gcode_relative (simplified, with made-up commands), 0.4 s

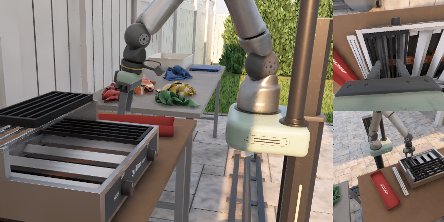R 449 271 169, 18 0 -98, 1 100 0, 46. Camera 111 1259 441, 20 -95 -26, -98 -21 3

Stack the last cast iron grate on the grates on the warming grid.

G91 G1 X-0.4 Y-0.9 Z-3.6
